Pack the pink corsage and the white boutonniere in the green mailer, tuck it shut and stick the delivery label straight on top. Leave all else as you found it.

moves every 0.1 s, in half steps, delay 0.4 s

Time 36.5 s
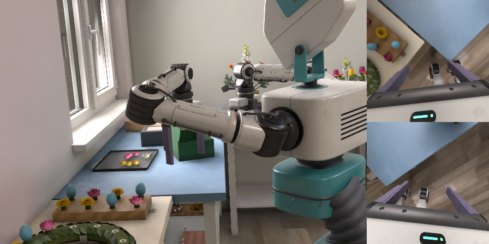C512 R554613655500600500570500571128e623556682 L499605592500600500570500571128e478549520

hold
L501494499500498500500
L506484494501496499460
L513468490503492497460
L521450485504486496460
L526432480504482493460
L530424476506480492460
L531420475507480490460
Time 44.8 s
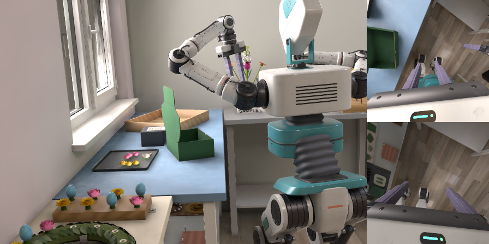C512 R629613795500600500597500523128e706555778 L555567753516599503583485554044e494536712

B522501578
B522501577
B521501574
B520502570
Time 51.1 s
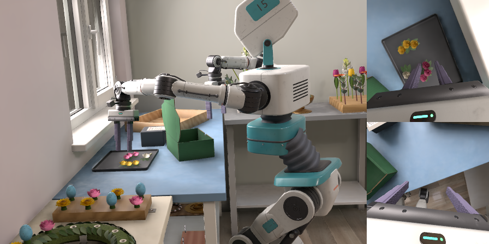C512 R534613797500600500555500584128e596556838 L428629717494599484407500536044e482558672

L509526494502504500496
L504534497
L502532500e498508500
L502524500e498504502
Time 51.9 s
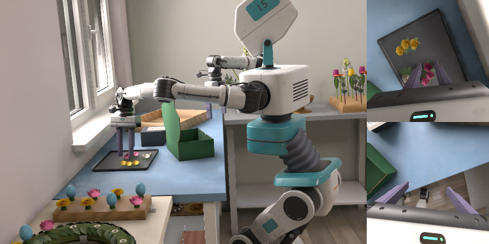C512 R534613797500600500555500584128e596556838 L430636716494599485408500538040e481560668

L500500500500500500497
hold
L500500500500500500497
hold
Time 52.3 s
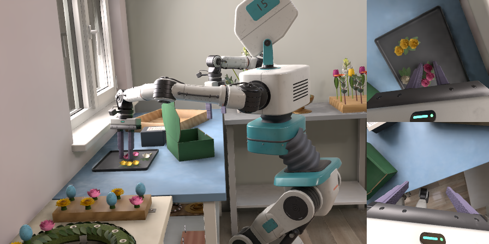C512 R534613797500600500555500584128e596556838 L430638716494599485407500538034e481560668

L500502500500500500497
hold
L500500500
L500488500
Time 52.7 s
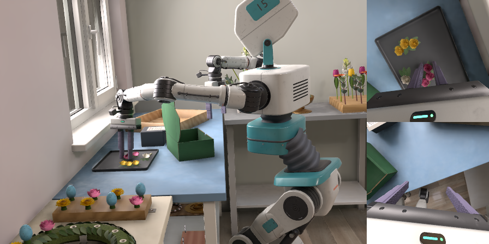C512 R534613797500600500555500584128e596556838 L430638716494599485407500538029e481560668

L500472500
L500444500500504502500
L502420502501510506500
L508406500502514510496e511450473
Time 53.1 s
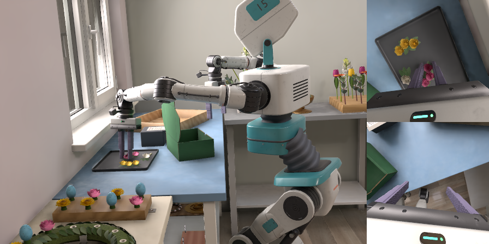C512 R534613797500600500555500584128e596556838 L430638716494599485407500538028e481560668

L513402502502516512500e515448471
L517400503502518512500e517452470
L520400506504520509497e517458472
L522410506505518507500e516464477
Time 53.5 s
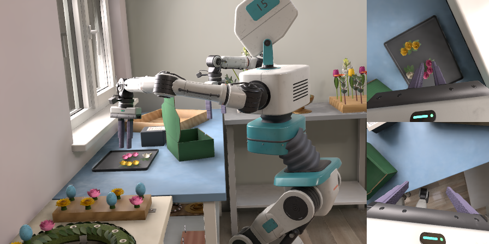C512 R534613797500600500555500584128e596556838 L430623716490599487410496543026e482555666

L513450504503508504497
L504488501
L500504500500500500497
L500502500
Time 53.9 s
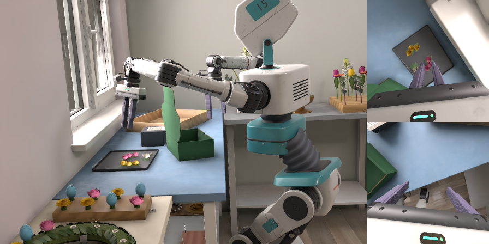C512 R534613797500600500555500584128e596555838 L434601717479598492417487555023e486544659

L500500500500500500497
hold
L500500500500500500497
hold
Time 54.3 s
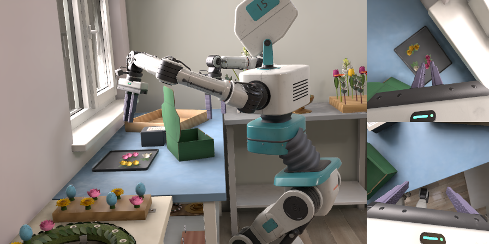C512 R534613797500600500555500584128e596556838 L435597717478597493419485557017e487542657

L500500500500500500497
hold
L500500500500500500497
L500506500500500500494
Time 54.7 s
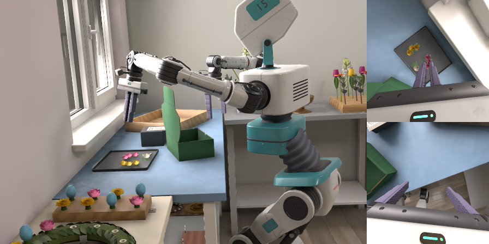C512 R534613797500600500555500584128e596556838 L435597717478597493419485557011e487542657

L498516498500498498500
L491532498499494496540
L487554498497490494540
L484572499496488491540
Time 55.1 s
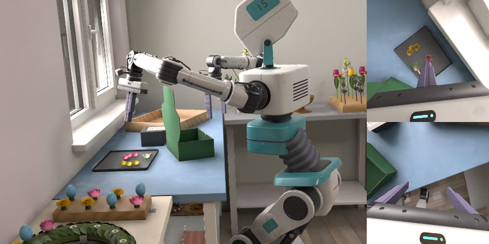C512 R534613797500600500555500584128e596556838 L435597717478597493419485557000e487542657

L481582498496486489540
L481584498494486491540e488534535
L483578497495488493540e490532534
L487562498497490494540e491530528
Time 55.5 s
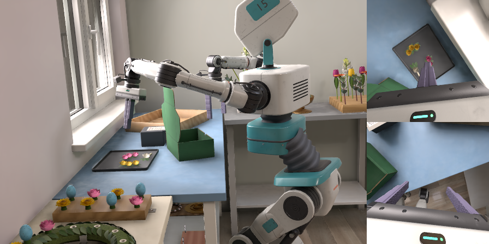C512 R534613797500600500555500584128e596556838 L433607717482598491415490552000e485545659

L491542498497492496532
L496522499
L498508500
L498502500500500500500
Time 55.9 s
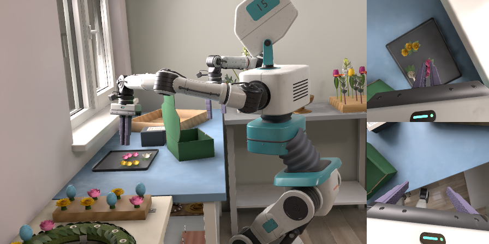C512 R534613797500600500555500584128e596556838 L429624716491598485410498544022e483553667

hold
hold
L500508498502502500500
L499520496504502497497
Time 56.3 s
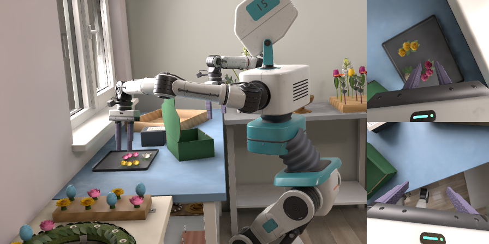C512 R534613797500600500555500584128e596556838 L428629716492598484409500541044e482556669

L499530496
L500534500502500500500
L500530500
L500524500500500500497
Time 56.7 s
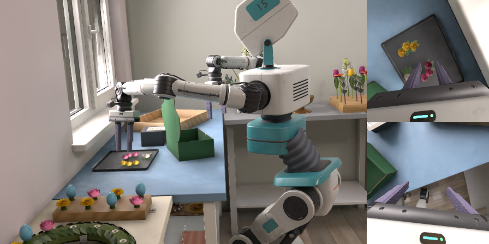C512 R534613797500600500555500584128e596556838 L428630716493599485409500542044e482557669

L500512500
L500502500500500500497
L500500500
L500500500500500500497
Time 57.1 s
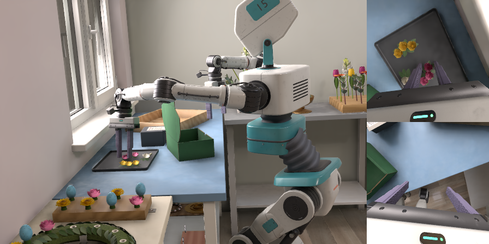C512 R534613797500600500555500584128e596556838 L428637715494599486409500542038e481560668

hold
L500500500500500500497
hold
L500502500500500500497
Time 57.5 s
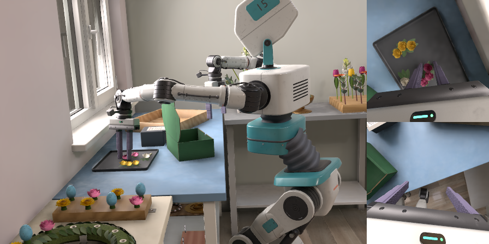C512 R534613797500600500555500584128e596556838 L428638715494599486409500542032e481561668

hold
hold
L500490500500506500500
L500474500498510502500
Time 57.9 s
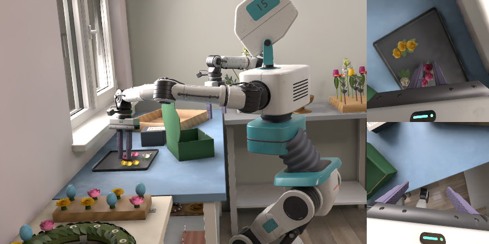C512 R534613797500600500555500584128e596556838 L428638715494599486409500542028e481561668

L500442502499516504500e506466491
L501416504499522506500e509454486
L503400507498526509500e511452486
L506396511498528509500e513452491
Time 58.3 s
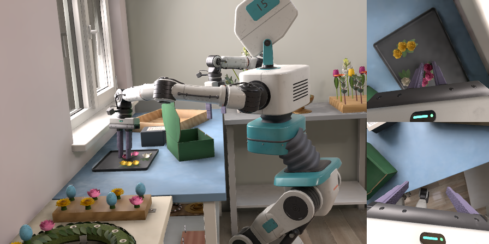C512 R534613797500600500555500584128e596556838 L428636715493599486411500545028e481561668

L509394515498528509500e515452495
L514396518498528509500e516456497
L518398521498526509500e518456499
L523400522498526509500e519456502
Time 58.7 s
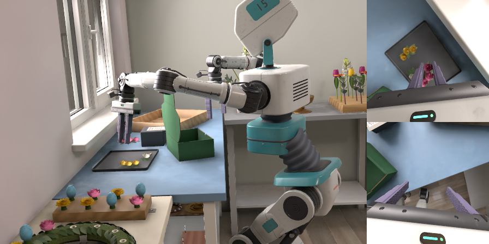C512 R534613797500600500555500584128e596555838 L429617717485598487420495560028e483552665

L529402523496526509500e521456504
L533404524496524509500e522458508
L538406527496522509500e525458512
L544410526498520509500e527458511
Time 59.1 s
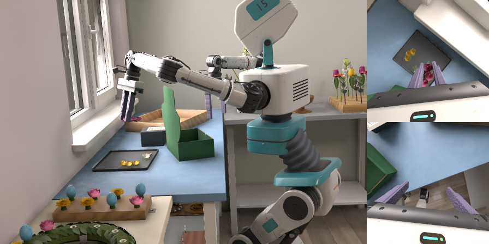C512 R534613797500600500555500584128e596555838 L432594721475596490435491575028e486541664

L554414524497516507500
L561418523495512505500
L571426521495510505500e538452517
L583440517494506503500e551442512
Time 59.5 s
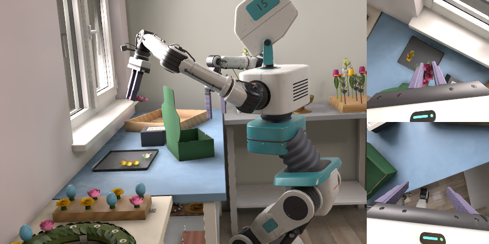C512 R534613797500600500555500584128e596555838 L440572726466594492451489586027e491532665

L592460515494500499500e553444512
L598482520493496497500e554450514
L596512524495496497500e541466514
L593534527495498497500
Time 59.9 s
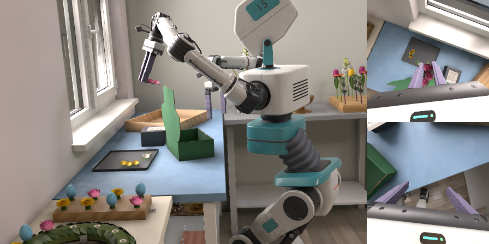C512 R534613797500600500555500584128e596556838 L455555731461592493460490591027e499522669

L583554527
L575568528498500498500
L564582524498504498500e500502518
L551590521498506498500e497506517
